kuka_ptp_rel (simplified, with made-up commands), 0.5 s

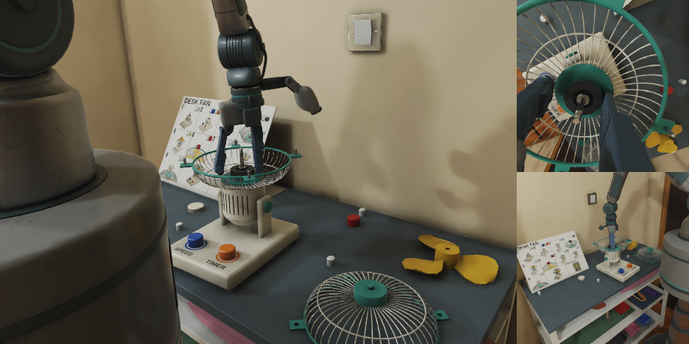R joints -28 44 113 -10 22 152, 486 224 186, 6 -4 -100, 90 -43 7, 70. Torso joints 411. Base. Camera 12 -460 464, 54 77 -33, 81 -59 -4

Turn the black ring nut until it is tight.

PTP_REL {A1 -0.94, A2 0.17, A3 -0.52, A4 10.36, A5 -1.94, A6 -65.09}
